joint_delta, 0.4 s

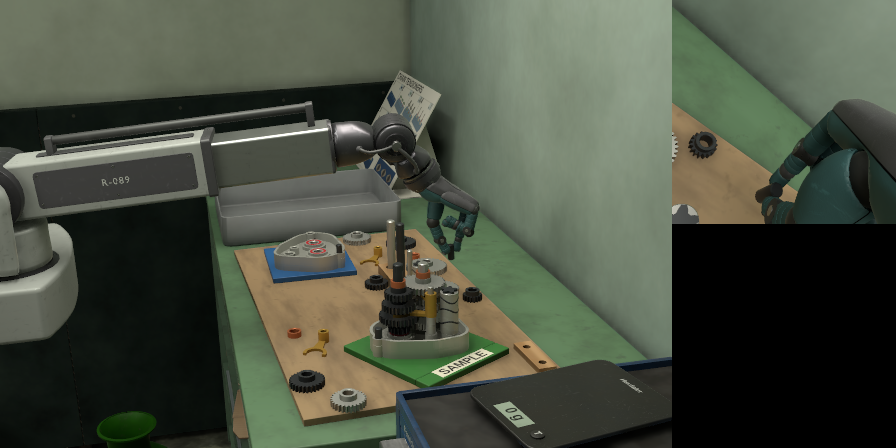R joints 9 95 171 5 -60 -10, 795 -90 147, -3 -1 -100, 100 -1 -3, 0, tips 14 36 122, 18 56 121, 7 33 70, -8 28 65, -17 31 57. Torso joints 680. Base. Camera 305 -1556 695, 18 93 -31, 98 -20 -4

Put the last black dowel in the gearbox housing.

R420524456450478591501t506518493i501485494m500500499r500500499l500500501 B500500500
